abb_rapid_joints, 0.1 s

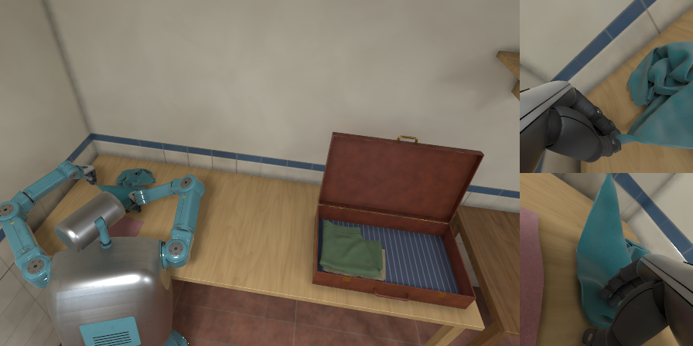R joints 123 19 -122 100 -130 42 -98, 613 -16 20, 13 6 -99, 89 43 14, 42, tips 15 18 124, 21 75 125, 4 75 125. L joints 117 37 -91 83 72 -63 39, 698 180 148, 8 -1 -100, -98 20 -8, 0, tips 15 -42 124, 21 -52 126, 5 -41 122. Torso joints 157. Base. Camera -672 -346 1362, 72 -19 -67, -20 -98 5
T_ROB_R: MoveAbsJ [122.6,19.3,-121.5,100.3,-129.9,41.8,-97.9], vmax, fine, tool0;
T_ROB_R: g_MoveTo 41.7;
T_ROB_R: Set_thumb [15.2,18.4,124.0];
T_ROB_R: Set_index [20.9,75.3,125.4];
T_ROB_R: Set_middle [3.8,74.9,124.8];
T_ROB_L: MoveAbsJ [116.6,36.9,-91.0,82.9,72.4,-62.6,39.4], vmax, fine, tool0;
T_ROB_L: g_MoveTo 0.0;
T_ROB_L: Set_thumb [15.1,-42.0,124.2];
T_ROB_L: Set_index [21.3,-51.8,126.1];
T_ROB_L: Set_middle [4.9,-40.7,122.1];
Set_torso [156.6];
Set_base [0.0,0.0,0.0];

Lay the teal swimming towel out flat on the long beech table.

T_ROB_R: MoveAbsJ [122.1,19.3,-121.5,100.2,-130.5,41.8,-97.6], vmax, fine, tool0;
T_ROB_R: g_MoveTo 42.0;
T_ROB_R: Set_thumb [15.2,19.0,124.3];
T_ROB_R: Set_index [20.8,75.0,125.5];
T_ROB_R: Set_middle [3.8,75.9,125.8];
T_ROB_L: MoveAbsJ [116.5,36.8,-91.0,82.8,72.4,-62.6,39.4], vmax, fine, tool0;
T_ROB_L: Set_thumb [19.1,-74.8,106.7];
T_ROB_L: Set_index [18.6,-26.2,112.9];
T_ROB_L: Set_middle [5.0,-35.4,118.7];
